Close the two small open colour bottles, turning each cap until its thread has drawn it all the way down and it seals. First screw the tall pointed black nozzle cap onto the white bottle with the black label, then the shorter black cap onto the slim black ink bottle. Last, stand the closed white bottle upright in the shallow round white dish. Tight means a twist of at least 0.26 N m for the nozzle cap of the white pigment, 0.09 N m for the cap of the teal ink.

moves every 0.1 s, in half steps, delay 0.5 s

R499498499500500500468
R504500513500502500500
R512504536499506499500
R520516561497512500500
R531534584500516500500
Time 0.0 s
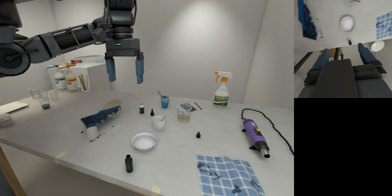C521 R480532365500600501594501465094e444485445

R535548594501518499500
R534558595501518499500
R531562592500518500500
R531566590500520500500
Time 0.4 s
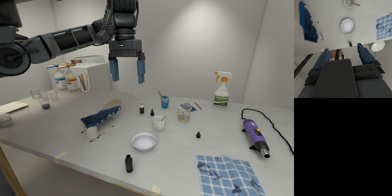C521 R483535373500600500592500460081e440489450

R531570587501520499500
R530572582501518499500
R531574581501518499500
R530574580500518497500
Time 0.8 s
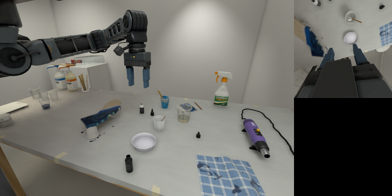C521 R491547394499600500585500448062e431500459

R529576578501518499500
R529578575503518497500
R523570561503516497500
R514550540501512499500
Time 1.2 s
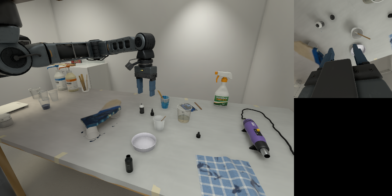C521 R498564413499600499576500435062e424510463

R508526520
R503510506501502499500
hold
hold
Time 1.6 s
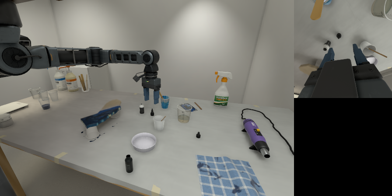C521 R504582429499600500567500426062e421519464

R500496500
hold
R499500499500500500475
R496512499
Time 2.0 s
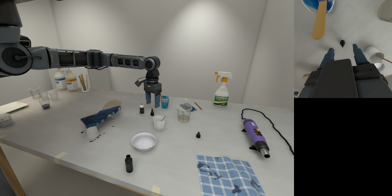C521 R505586432500600500565500424062e421521464

R496526499
R494536500
R494540500e494532497
R496540499
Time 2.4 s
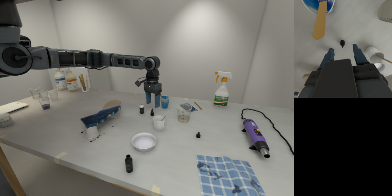C521 R505586432500600500565500424062e421521464

R499534499
R499526499
R499516499500500500463
R499506499
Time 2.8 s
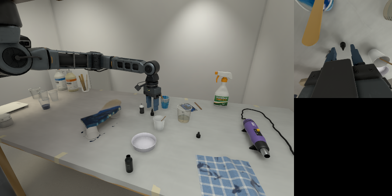C521 R504594432500600500565500424038e420526464

hold
hold
hold
hold
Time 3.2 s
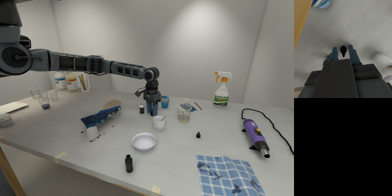C521 R504601432500600500565500424037e420530463

hold
hold
hold
hold
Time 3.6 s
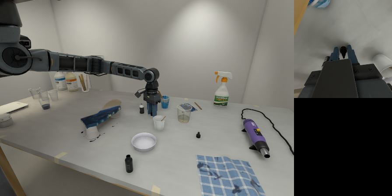C521 R504601432500600500565500424021e420530463

hold
hold
R500496497
R500494497
R499494499
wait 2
R499496499500496500500
R499488499500478500500
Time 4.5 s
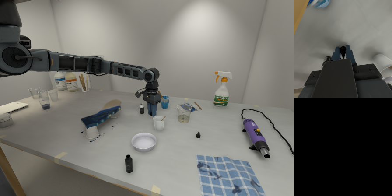C521 R504601432500600500565500424020e420530463

R499476499500456500500
R499464499500430500500
R497456500499410501500
R497452500499402501500e497496503
R497452500499398501500e499498501
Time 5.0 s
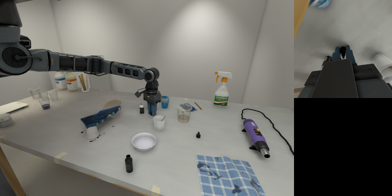C521 R504600432500600500567500426020e420530463

R499452499499398501500e499496501
R496452499500400500500e501492501
R496452499501400501500e501490501
R496452499499400501500e501490501
